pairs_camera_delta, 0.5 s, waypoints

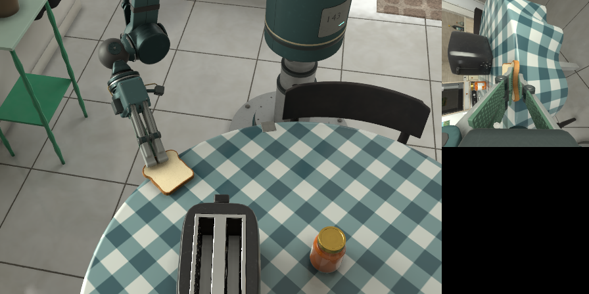R -178 27 1324, 37 92 -8, -34 22 92, 11. Camera 1081, -2 -61 -79

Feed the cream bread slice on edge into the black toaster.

position x=+2 y=-4 z=-7 rotation rx=+0.9 ry=-1.4 rz=+0.0 grip=-1
